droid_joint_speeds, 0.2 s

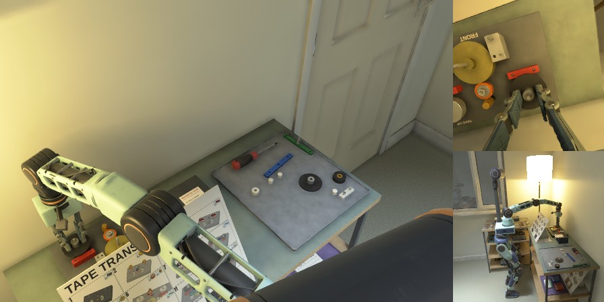R joints -13 71 3 36 -3 73 16, 709 163 86, 1 0 -100, 3 100 0, 30. Torso joints 374. Base. Camera -61 278 1056, 55 -46 -70, -65 -76 0

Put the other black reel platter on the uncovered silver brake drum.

[0.02, -0.16, 0.00, 0.06, 0.00, 0.10, -0.02, 0.76, 0.000, 0.000, 0.000, 0.00]
